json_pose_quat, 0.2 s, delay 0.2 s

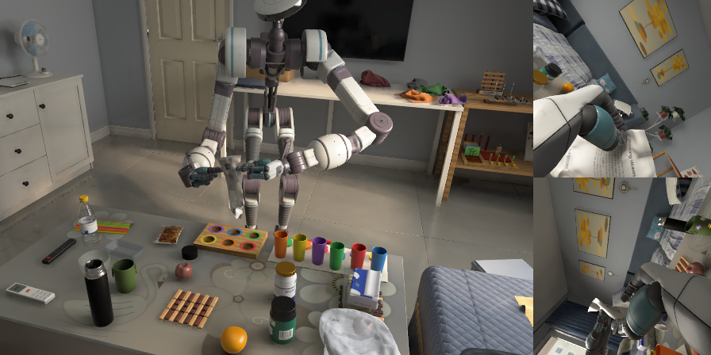R 633 -260 304, 39 85 36, 91 -41 -2, 24, tips 22 27 153, 22 88 155, 9 54 93. L 718 -163 360, 0 -100 0, -100 0 0, 0, tips 17 -48 153, 25 -65 155, 9 -56 79. Camera 2145 -167 967, -91 7 -41, 6 100 3
{"right": {"position": [0.633, -0.260, 0.304], "rotation": [0.453, -0.479, -0.299, -0.690], "gripper": 0.024, "thumb": [0.022, 0.027, 0.153], "index": [0.022, 0.088, 0.155], "middle": [0.009, 0.054, 0.093]}, "left": {"position": [0.718, -0.163, 0.360], "rotation": [0.501, 0.499, -0.499, 0.502], "gripper": 0.000, "thumb": [0.017, -0.048, 0.153], "index": [0.025, -0.065, 0.155], "middle": [0.009, -0.056, 0.079]}}

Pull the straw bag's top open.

{"right": {"position": [0.642, -0.240, 0.313], "gripper": 0.015, "thumb": [0.022, 0.032, 0.153], "index": [0.023, 0.081, 0.154], "middle": [0.009, 0.055, 0.093]}, "left": {"position": [0.718, -0.163, 0.359], "thumb": [0.025, -0.083, 0.138], "index": [0.032, -0.030, 0.137]}}
